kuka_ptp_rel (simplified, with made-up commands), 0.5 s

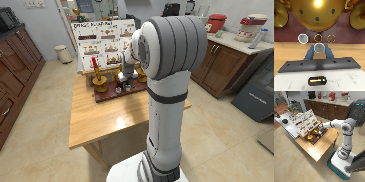R joints 5 8 115 2 47 -11, 521 -38 82, 17 1 -99, 8 -100 0, 35. Torso joints 273. Base. Head -23 43. Camera 0 118 550, 67 -29 -68, -39 -92 0

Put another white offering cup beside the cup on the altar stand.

PTP_REL {A1 -1.32, A2 3.62, A3 -2.80, A4 -1.62, A5 -0.57, A6 7.68}
GRIP(0.3)
